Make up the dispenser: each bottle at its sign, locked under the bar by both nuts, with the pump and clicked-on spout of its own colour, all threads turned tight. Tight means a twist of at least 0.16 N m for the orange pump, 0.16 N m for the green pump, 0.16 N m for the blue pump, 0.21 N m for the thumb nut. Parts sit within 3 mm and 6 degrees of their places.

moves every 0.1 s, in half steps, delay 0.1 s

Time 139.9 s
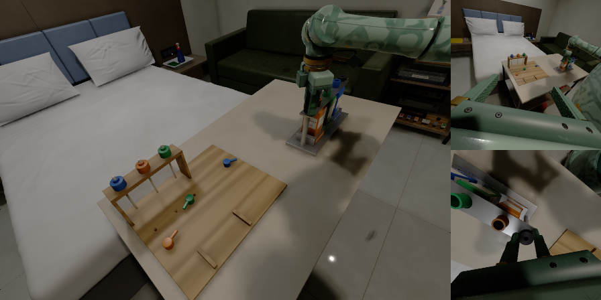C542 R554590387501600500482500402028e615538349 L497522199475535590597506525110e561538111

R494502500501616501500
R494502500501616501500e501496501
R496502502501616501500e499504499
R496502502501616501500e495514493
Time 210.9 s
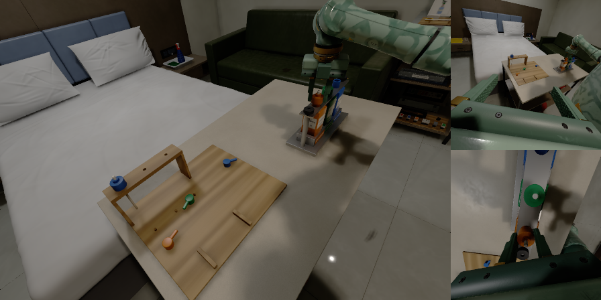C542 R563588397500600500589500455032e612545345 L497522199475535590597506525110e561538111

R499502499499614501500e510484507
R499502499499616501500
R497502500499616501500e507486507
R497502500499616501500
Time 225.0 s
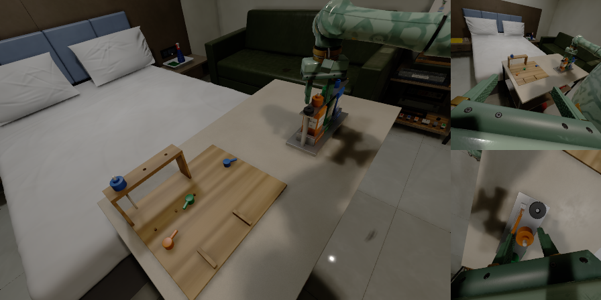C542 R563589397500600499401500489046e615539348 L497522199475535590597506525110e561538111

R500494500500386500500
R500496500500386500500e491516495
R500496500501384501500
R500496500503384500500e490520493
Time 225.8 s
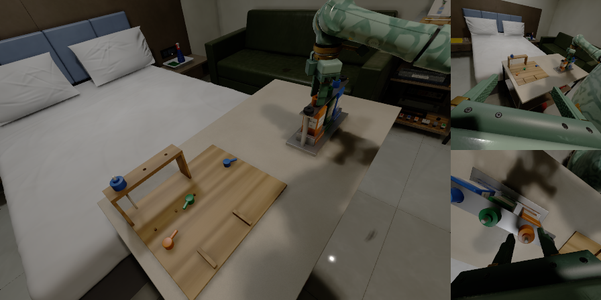C542 R563588397500600500520500402046e611546345 L497522199475535590597506525110e561538111

R500496500500386500500
R500496500500386500500e486518492
R501496499501386499500
R500496500500386500500e500502500
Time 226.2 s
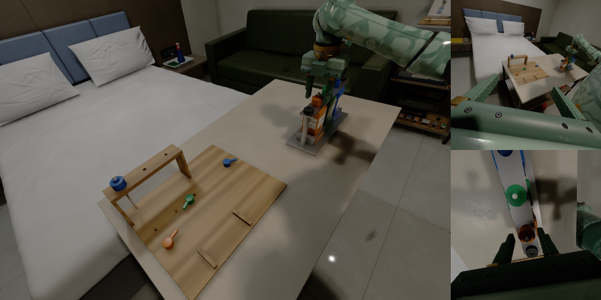C542 R563587397500600499586500448046e608549344 L497522199475535590597506525110e561538111

R500496500500384500500
R500492500500392500500e507490504
R500476500501432501500e517474511
R499456499501474501500e522460520
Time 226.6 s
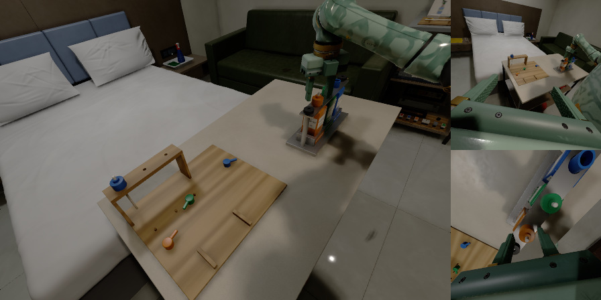C542 R563586397500600499597500524046e610547345 L497522199475535590597506525110e561538111

R484436491507496501500e519456523
R462428482513500501506e512456525
R434444472523500502500e498476520
R414468464531500504500e482500513
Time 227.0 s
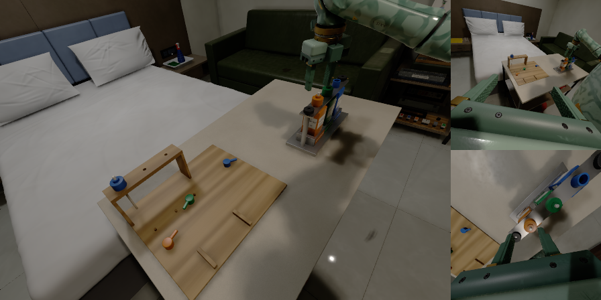C542 R559574396500600505596499529052e613540349 L497522199475535590597506525110e561538111

R402488459536500506500e468514511
R402498456536500506500e458514513
R400502455536500506500e448508521
R399502456536500506500e440500529
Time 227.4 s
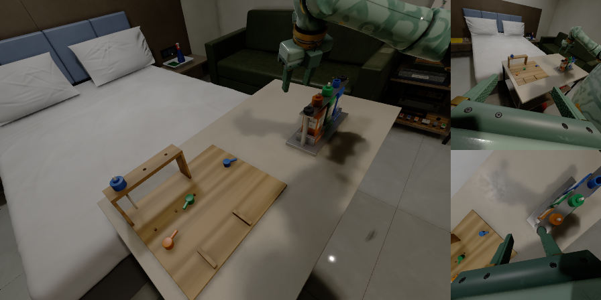C542 R540570388497596529596494528052e607541352 L497522199475535590597506525110e561538111

R399502456536500506500e428490537
R400502455534496507500
R399504453529486507500
R399504450519476506500
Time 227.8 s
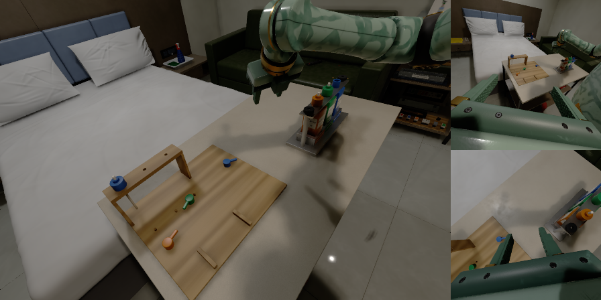C542 R516571377493583556596490527052e587537361 L497522199475535590597506525110e561538111

R399506450509468505500
R402508450500464506500
R402508447497460506500e437484507
R402506447496460504500e438492500
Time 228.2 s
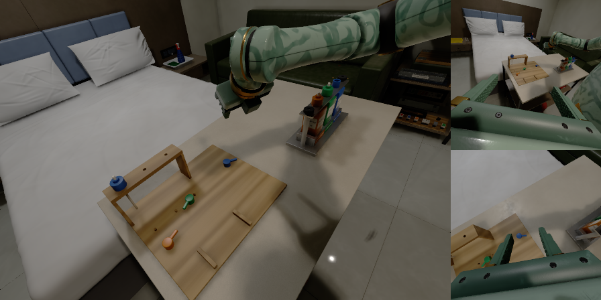C542 R495572367477579557588491547052e572531365 L497522199475535590597506525110e561538111

R402506447497458503500e439504493
R400508446497458503500e443520483
R400510446496460504500e445534474
R400508446496460504500e448538468
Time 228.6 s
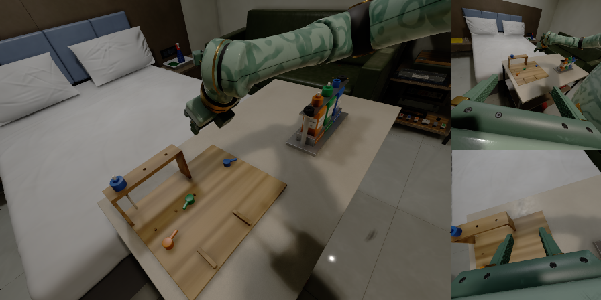C542 R477574358462579549573493568052e562533364 L497523199475535590597506525110e561538111

R401508445496460504500e448536465
R401506445496458504500e447530463
R403508443494458503500e446526461
R404508445494460503500e443522459
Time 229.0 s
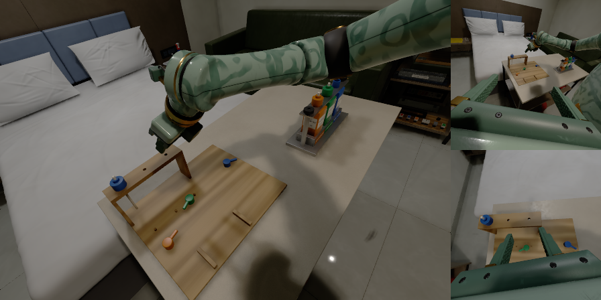C542 R456576346449578535552496585052e550540356 L497522199475535590597506525110e561538111

R406508446497466503500
R412508448497472503500
R427506458496480502500
R449504470
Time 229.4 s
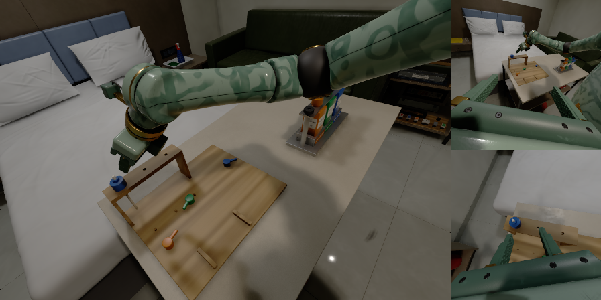C542 R434578334441579518528499596052e534544345 L497522199475535590597506525110e561538111

R474502484499496501500
hold
hold
R500500500
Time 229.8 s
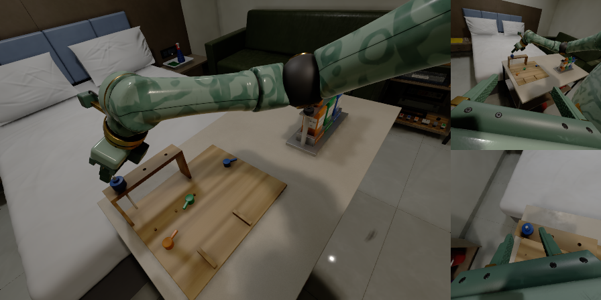C542 R429578331440578516525500597052e532544342 L497522199475535590597506525110e561538111

hold
R497502500
R490520505
R479540508
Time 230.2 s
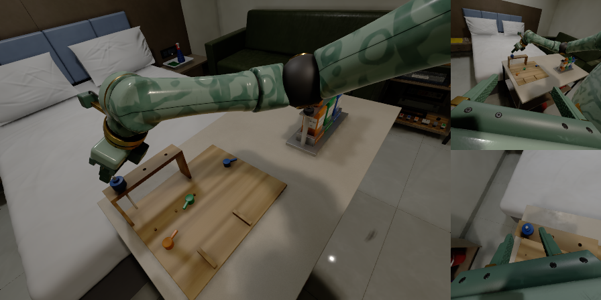C542 R429579332440578516525500597052e531545342 L497522199475535590597506525110e561538111

R472554510
R471554508
R475546507
R482534505
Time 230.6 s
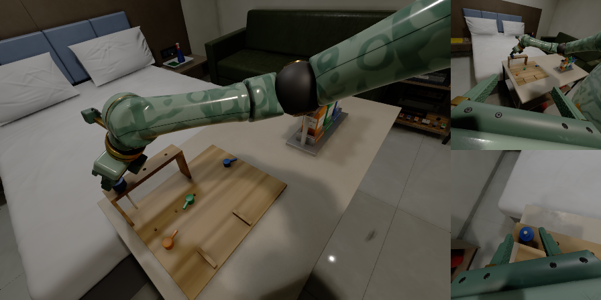C542 R424588333440579516525500597052e528546338 L497522199475535590597506525110e561538111

R489518503
R497506500
hold
R501498501500500500460
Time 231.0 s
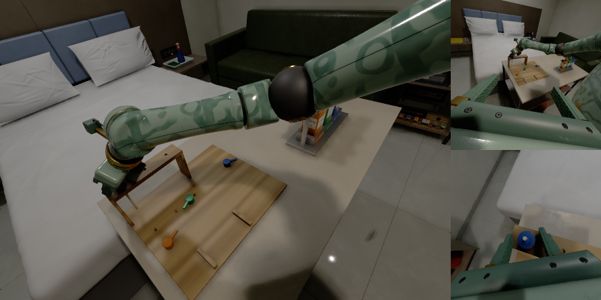C542 R421593334440578516525500597052e526546335 L497522199475535590597506525110e561538111

R501498501500500500460
R500498500500500500465
hold
hold
hold
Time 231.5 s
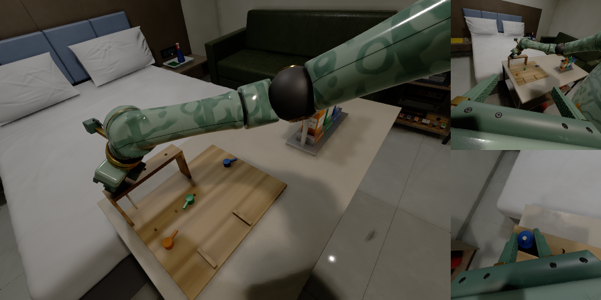C542 R421593334440578516525500597032e526546335 L497522199475535590597506525110e561538111

R501478501
R501454501
R501432501
R501420499
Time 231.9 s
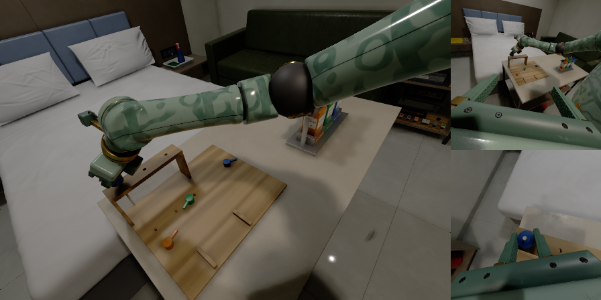C542 R421587334440578516525500597032e526545336 L497522199475535590597506525110e561538111

R500416500e492482509
R500416500
R503414503
R509414508
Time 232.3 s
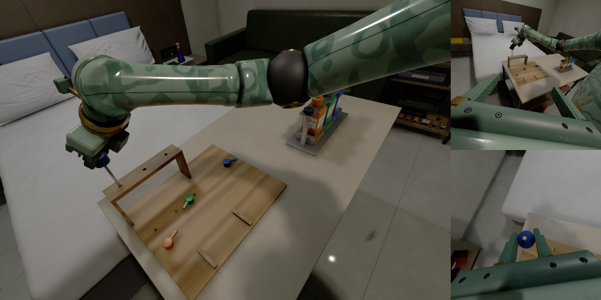C542 R421570334440578516525500597032e525541339 L497522199475535590597506525110e561538111

R528422526
R549430548
R566446567
R575462575501500499500
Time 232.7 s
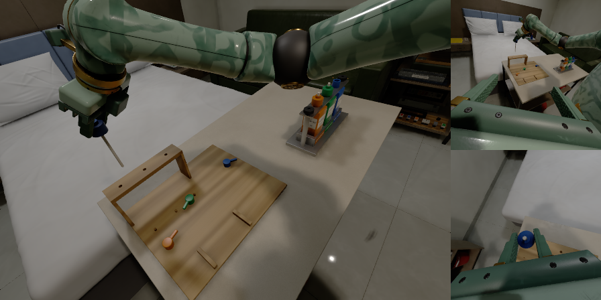C542 R430553343440578516525500597032e530534349 L497522199475535590597506525110e561538111

R578474577e581470569
R578478577e586460566
R580480579e593448564
R580480576e588452552
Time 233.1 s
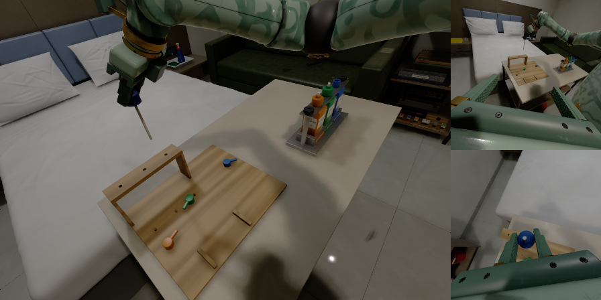C542 R444548357440578516525499597032e543528360 L497522199475535590597506525110e561538111

R578480572e579486529
R578480569e571524508
R582484570
R588486573
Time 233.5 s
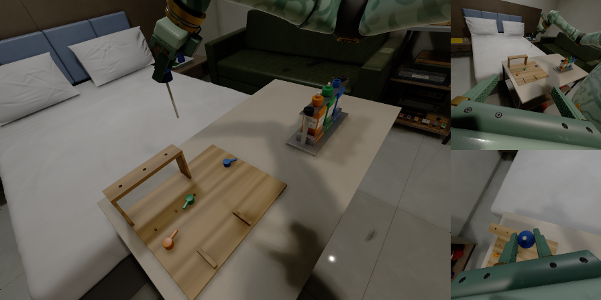C542 R461544371440578515525500597032e560525366 L497522199475535590597506525110e561538111

R594488570501506499500
R598492565501512499500
R602496561501520499500e560534485
R603498557500526500500e562528483
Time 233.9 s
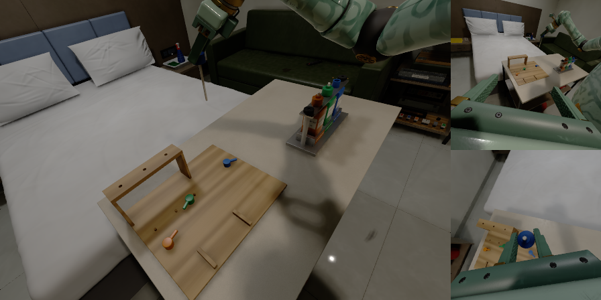C542 R480541385440578519529500596032e572535364 L497522199475535590597506525110e561538111

R607498552500530500500e560528479
R608500548500532500500
R611506542500534497500
R612508538500534497500
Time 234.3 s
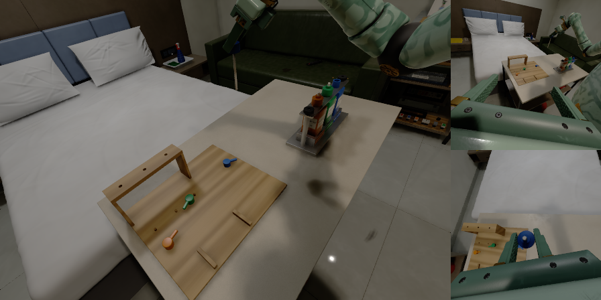C542 R502541395445578531549500587032e584542359 L497522199475535590597506525110e561538111

R615510532499532499500
R616512525499532499500e556528459
R617516521500532500500
R615518516500532500500
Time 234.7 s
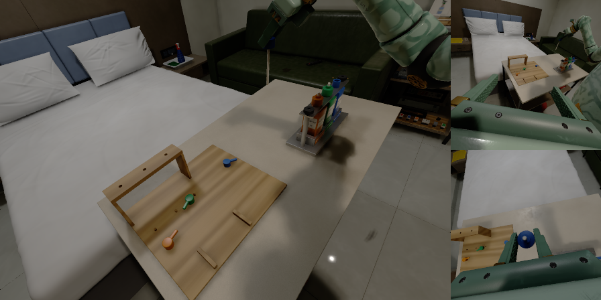C542 R528543401454578543569500572032e599549349 L497522199475535590597506525110e561538111

R617518515499534499500
R618518511499534499500e550520448
R618518511500532497500e543524444
R618520511501532499500e539522443
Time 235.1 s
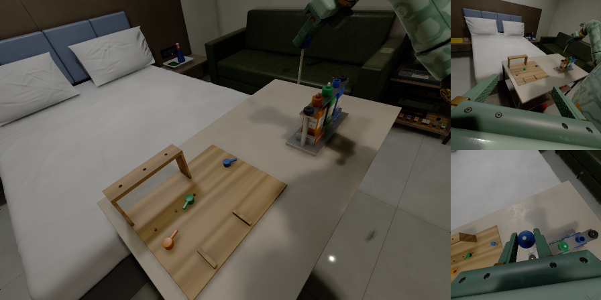C542 R552546403465578552583500555032e610553338 L497522199475535590597506525110e561538111

R618520511500532500500e536518443
R619518509500532500500e530516446
R619516509499532499500e525512452
R616518509499528499500e519512455
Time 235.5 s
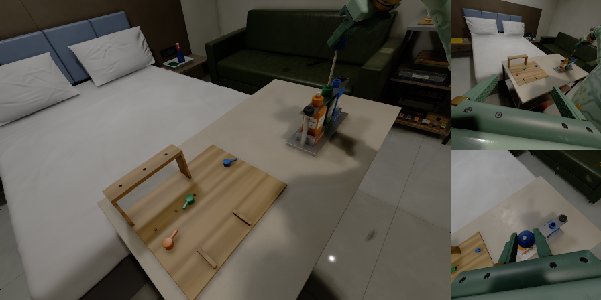C542 R574550404476578558593500538032e615556330 L497522199475535590597506525110e561538111

R605518513499522499500e514510464
R590516517501514499500e509506476
R551512530501508499500e497502500
R513508542e484498523
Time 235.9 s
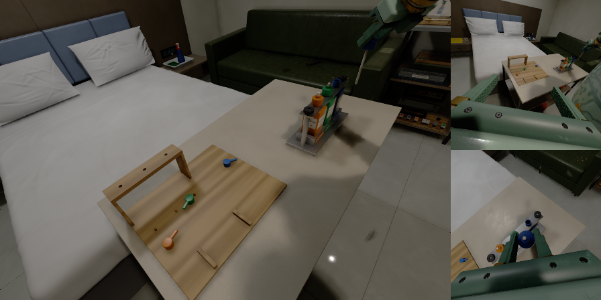C542 R594553407484578560597500525032e618558322 L497522199475535590597506525110e561538111

R481504545e477496536
R468502538
R477500522
R490498507
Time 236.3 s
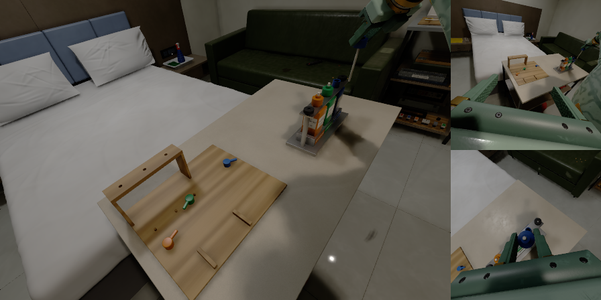C542 R590554416485578560597500524032e614557328 L497522199475535590597506525110e561538111

hold
hold
R495502517
R491502533
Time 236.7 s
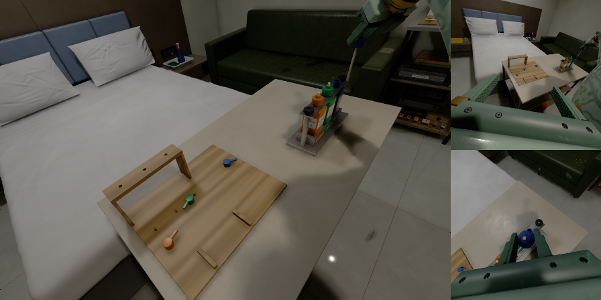C542 R590554417485578561597500524032e613557330 L497522199475535590597506525110e561538111

R489502542
R490504540e480494528
R491508533
R492516523
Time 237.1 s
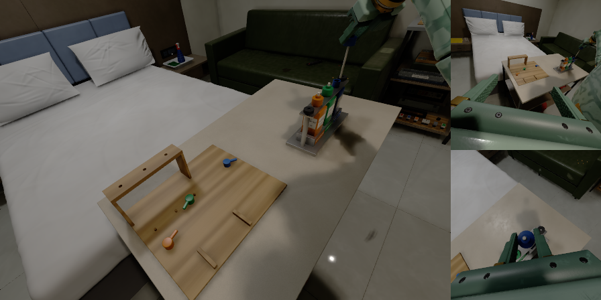C542 R587556425485578560597500524032e610555336 L497522199475535590597506525110e561538111

R496528513
R500542503
R501560499
R500570500e485528470
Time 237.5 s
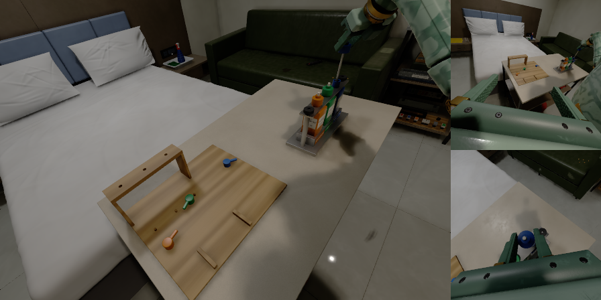C542 R587562427485578561597500524032e609557334 L497522199475535590597506525110e561538111

R500576500e482528470
R501574501e485524472
R501560499e491518478
R501544499e494512483
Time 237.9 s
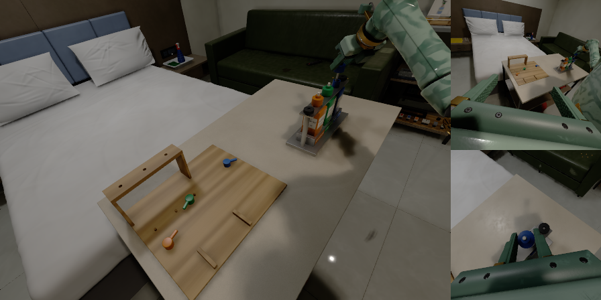C542 R587579427485578560597500524032e605563327 L497522199475535590597506525110e561538111

R500522500
R500508500
hold
hold
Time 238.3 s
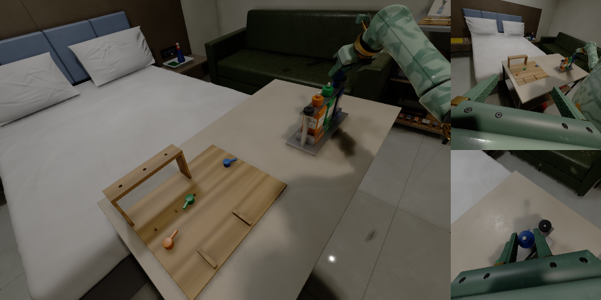C542 R587583427485578561597500524032e605564326 L497522199475535590597506525110e561538111

hold
R501502499
R503506497
R503508497
R501508499
R500508500
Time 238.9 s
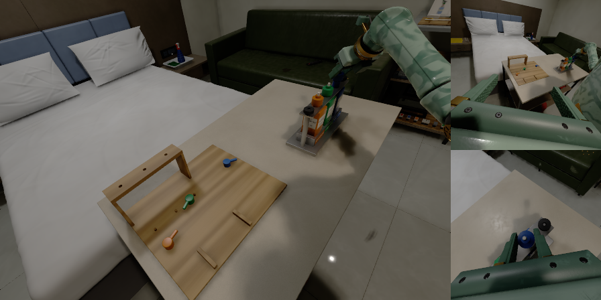C542 R587584426485578561597499524032e605564325 L497522199475535590597506525110e561538111

R499510501
R500510500
R500510500e508498497
Re510496498
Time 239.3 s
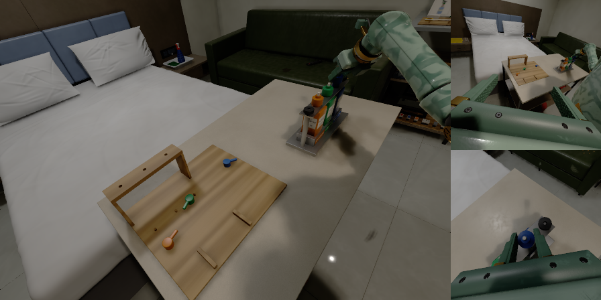C542 R587586427485578560597500524032e605565325 L497522199475535590597506525110e561538111

hold
hold
hold
R500500500500500500514
hold
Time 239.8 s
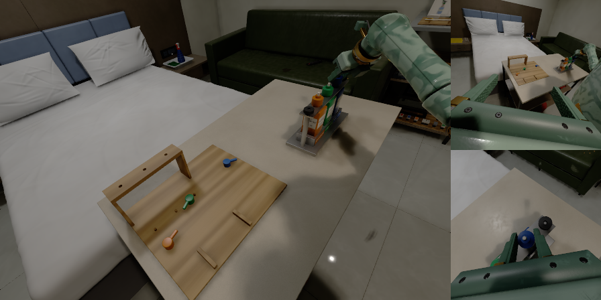C542 R587587427485578561597500524032e606564325 L497522199475535590597506525110e561538111

hold
hold
R501500499493500499500
R501502499480500495500
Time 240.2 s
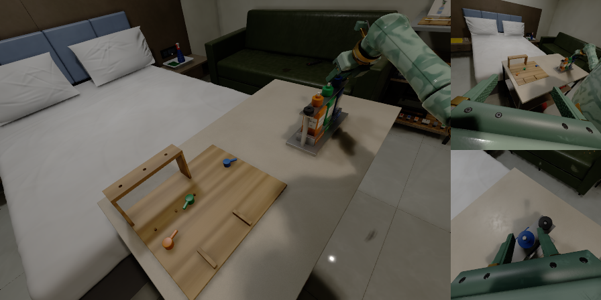C542 R587587426485579560597500524046e606564325 L497522199475535590597506525110e561538111

R501504499470500491500
R500504497464500492500
R500502494463500490500
R501502493461500489500e483464560
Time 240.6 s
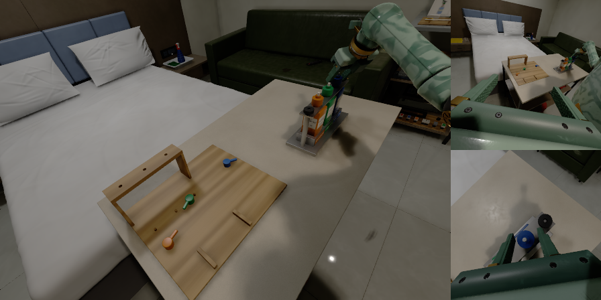C542 R587587426490590542597500524046e606557336 L497522199475535590597506525110e561538111

R503502494461500489500
R500500494461500492500
R500500494463500490500
R501500496466500490500
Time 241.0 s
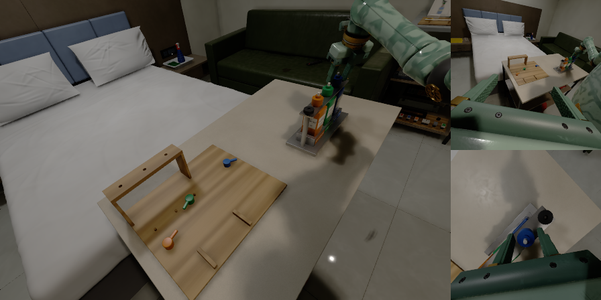C542 R587588425496599515597500524046e602549348 L497522199475535590597506525110e561538111

R503498497474500493500
R501498499
hold
R500498500500500500500
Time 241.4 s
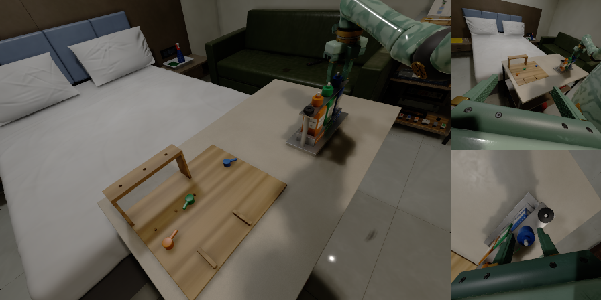C542 R588588424500600500597500525046e599544353 L497522199475535590597506525110e561538111

hold
R500500500
hold
R501502501
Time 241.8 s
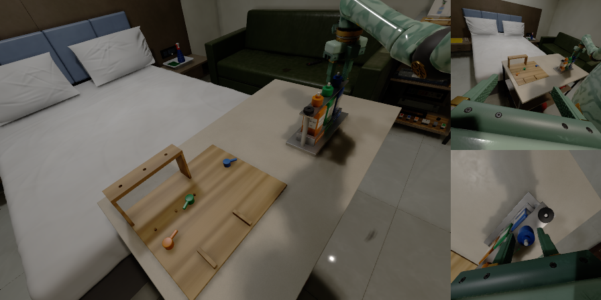C542 R588588424500600500597500525046e599544353 L497522199475535590597506525110e561538111

R500502503500500500460
R500500500500500500460
R500500500500500500466
hold
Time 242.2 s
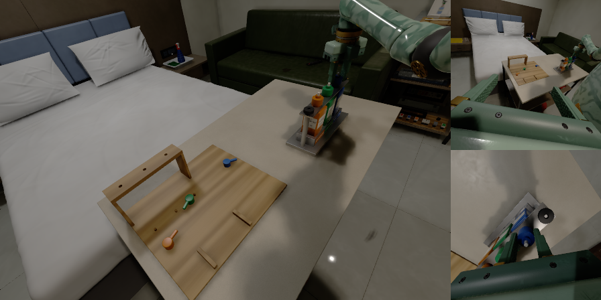C542 R588588424500600500597500525032e599544354 L497522199475535590597506525110e561538111

R500500500500508500500
R500500500500546500500
R500500500501590501500e487510499
R500500500501612501500
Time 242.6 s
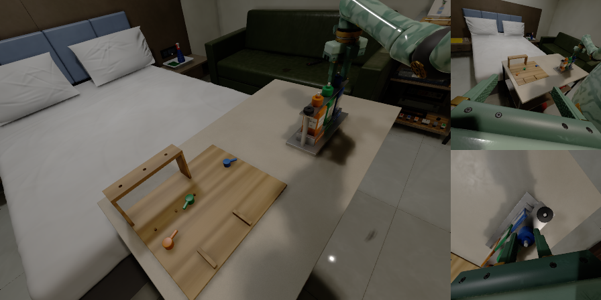C542 R588588424501600500599499512032e599544354 L497522199475535590597506525110e561538111

R500500500501616501500
R500500500501616501500
R499500501501616501500e476512500
R499500501503616503500
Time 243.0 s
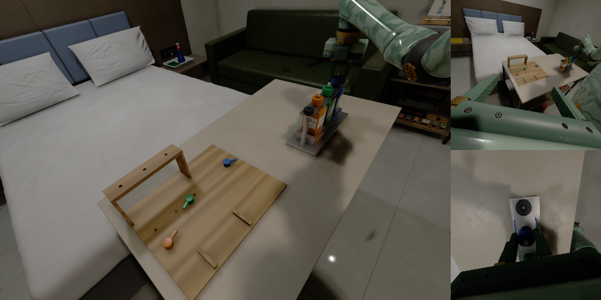C542 R588588424501600500569499428032e594546354 L497522199475535590597506525110e561538111

R499500501503616503500
R499500501503614503500
R499500501503616503500
R499500501503616503500
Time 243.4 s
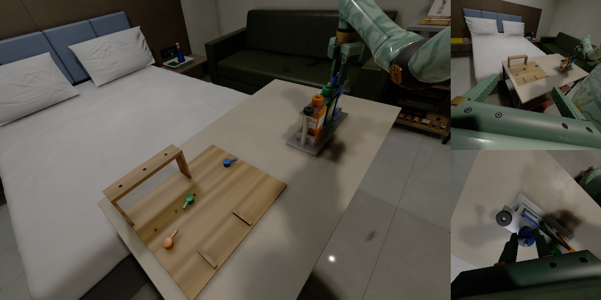C542 R588588424501600499503499400032e590548354 L497522199475535590597506525110e561538111

R500500503503616503500
R500500503501616501500
R501500501503616500500
R501500501503616500500
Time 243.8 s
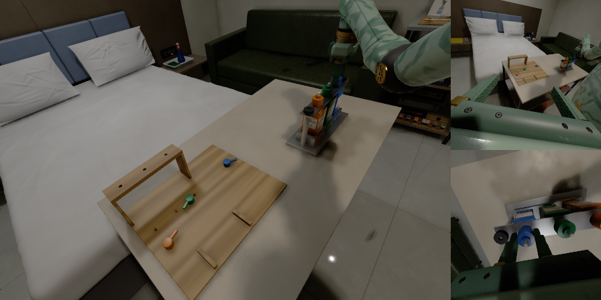C542 R588588424500600499428499431032e583549354 L497522199475535590597506525110e561538111

R501500501503616500500
R501500501500616500500
R501500501500616500500
R503500500503616500500
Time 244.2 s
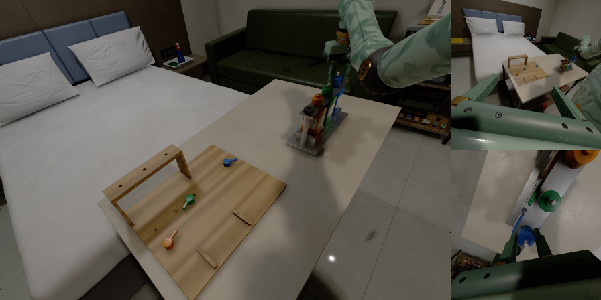C542 R587588424500600499402500518032e573548355 L497522199475535590597506525110e561538111

R503500500501608501511
R503500500500568500500
R501500501500526500500
hold
